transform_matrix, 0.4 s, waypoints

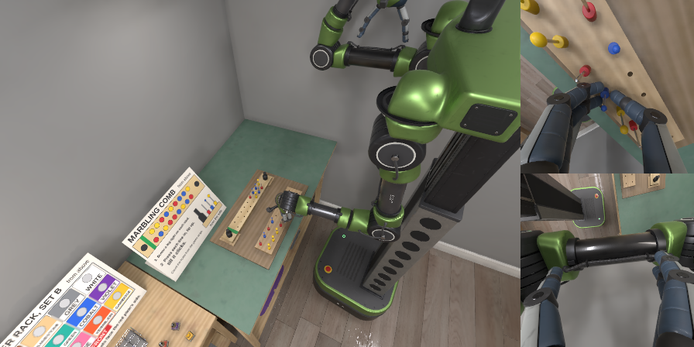R 260 -219 1526, 0 0 -100, 100 0 0, 126, tips 0 -75 146, 12 74 147, -12 74 147. L 407 232 843, 0 0 -100, 81 -59 0, 9, tips 0 13 146, 12 -13 147, -12 -13 147. Base. Camera 77 759 1898, 42 -50 -76, -83 -55 -9
right matrix: 0.000 1.000 -0.002 0.260 1.000 0.000 -0.001 -0.219 -0.001 -0.002 -1.000 1.526; gripper: 0.126; thumb: 0.000 -0.075 0.146; index: 0.012 0.074 0.147; middle: -0.012 0.074 0.147
left matrix: 0.587 0.809 -0.001 0.407 0.809 -0.587 0.002 0.232 0.001 -0.002 -1.000 0.843; gripper: 0.009; thumb: 0.000 0.013 0.146; index: 0.012 -0.013 0.147; middle: -0.012 -0.013 0.147
base: 0.000 0.000 0.000

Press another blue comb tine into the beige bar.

right matrix: 0.000 1.000 -0.002 0.260 1.000 0.000 0.000 -0.219 0.000 -0.002 -1.000 1.526
left matrix: 0.587 0.809 0.000 0.407 0.809 -0.587 0.002 0.232 0.002 -0.002 -1.000 0.843; gripper: 0.000; thumb: 0.000 0.008 0.145; index: 0.012 -0.010 0.146; middle: -0.012 -0.010 0.146
